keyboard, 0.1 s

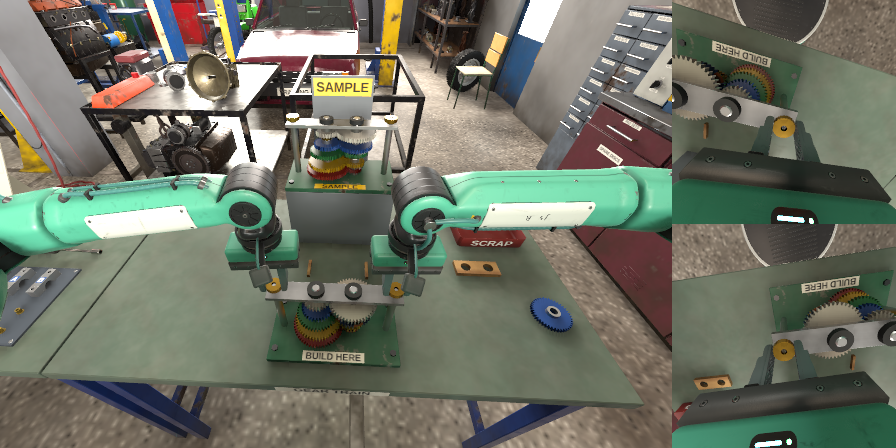R 113 434 289, 0 100 1, -100 0 0, 28. L -118 435 299, 0 100 0, -100 0 -5, 29. Base. Camera 605, 0 68 73, 100 0 0

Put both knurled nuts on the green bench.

R> q12 x28 L> q12 x29
